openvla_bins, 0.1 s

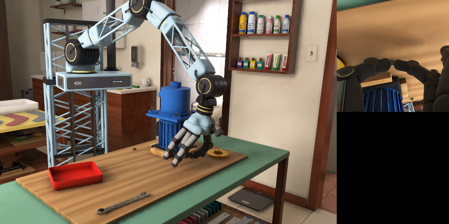R 91 169 1156, -21 94 27, -81 -2 -59, 5, tips 0 -16 158, 30 104 172, 0 12 160, -30 98 175. Base. Camera 1240, 2 -98 -21

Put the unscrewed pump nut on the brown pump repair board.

127 132 129 127 129 128 0 128 128 128 128 127 128 128 128 128 128 128 128 128 128 128
